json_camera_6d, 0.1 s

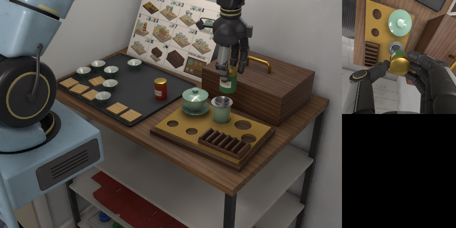R 176 -135 1326, 5 81 59, 42 -55 72, 47, tips 0 -34 176, 30 29 178, 0 37 179, -30 28 178. Base. Camera 838, -3 -83 -56
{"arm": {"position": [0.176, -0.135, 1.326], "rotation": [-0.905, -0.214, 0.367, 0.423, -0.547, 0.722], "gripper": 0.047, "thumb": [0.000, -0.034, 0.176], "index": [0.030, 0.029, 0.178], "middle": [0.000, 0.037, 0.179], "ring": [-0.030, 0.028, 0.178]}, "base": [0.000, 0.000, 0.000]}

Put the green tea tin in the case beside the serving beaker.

{"arm": {"position": [0.211, -0.098, 1.317], "rotation": [-0.910, -0.206, 0.359, 0.411, -0.554, 0.724], "gripper": 0.032, "thumb": [0.000, -0.029, 0.175], "index": [0.030, 0.030, 0.178], "middle": [0.000, 0.026, 0.176], "ring": [-0.030, 0.029, 0.177]}, "base": [0.000, 0.000, 0.000]}
